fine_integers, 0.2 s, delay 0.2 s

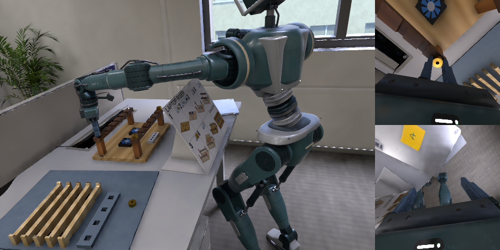R 326 -133 209, 0 0 -100, 0 -100 0, 110. L 439 606 129, 0 0 -100, -92 39 0, 23. Base. Camera -602 930 605, 71 -55 -43, -64 -76 -9
32626,-13296,20859,-31415,0,1,11000,43878,60570,12876,-17346,26155,-50,2327,0,0,0

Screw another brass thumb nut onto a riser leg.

32655,-13271,20897,-31417,4,0,11000,43886,60571,12791,-8322,30266,-6,1508,-18,3,-1
